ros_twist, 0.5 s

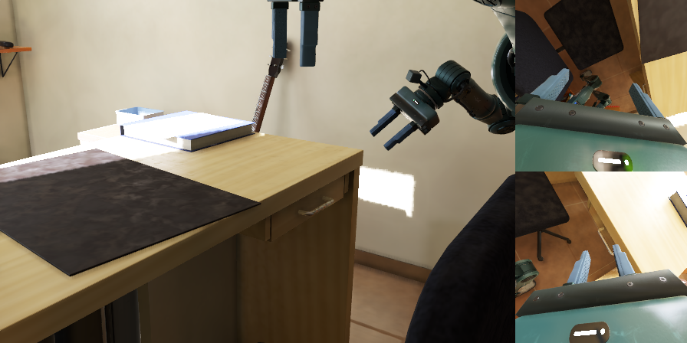R 411 -17 209, 55 51 -66, 84 -32 45, 42. L 366 461 437, 0 0 -100, 78 -62 0, 110. Camera -61 1156 510, 55 -78 -30, -82 -58 0

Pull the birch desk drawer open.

right_twist: {linear: {x: 0.046, y: 0.031, z: -0.119}, angular: {x: -0.45, y: -0.25, z: -0.04}}
right_gripper: {position: 0.034}
left_twist: {linear: {x: -0.001, y: -0.001, z: 0.001}, angular: {x: 0.01, y: -0.01, z: -0.03}}
left_gripper: {position: 0.110}
